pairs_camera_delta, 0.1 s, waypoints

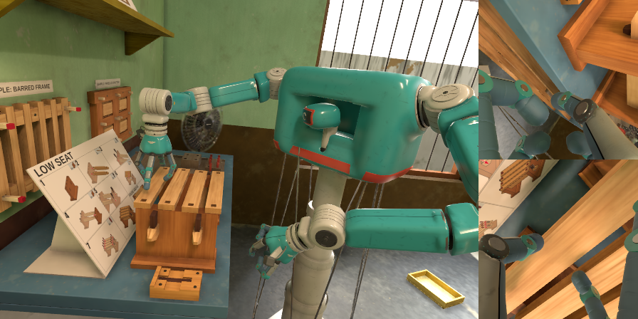R -241 48 798, -10 94 32, 99 9 5, 41, tips 0 -27 123, 88 0 116, 0 28 123, -89 0 114. L 35 234 680, -68 46 57, -73 -47 -49, 6, tips 0 0 123, 19 0 91, 0 -19 91, -19 0 91. Base. Camera 505, 10 -95 -31

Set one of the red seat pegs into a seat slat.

R: position x=+2 y=-21 z=-6 rotation rx=+0.1 ry=+0.1 rz=+0.0 grip=+3 thumb thumb_x=+0 thumb_y=-2 thumb_z=+0 index index_x=+5 index_y=+0 index_z=-4 middle middle_x=+0 middle_y=+1 middle_z=+0 ring ring_x=-6 ring_y=+0 ring_z=-4 | L: position x=+0 y=-1 z=+0 rotation rx=-0.1 ry=+0.3 rz=-0.4 grip=-1 thumb thumb_x=+0 thumb_y=+0 thumb_z=+1 index index_x=-1 index_y=+0 index_z=+1 middle middle_x=+0 middle_y=-1 middle_z=+0 ring ring_x=+1 ring_y=+0 ring_z=+1 | base forward=+0 left=+0 turn_left=+0.0
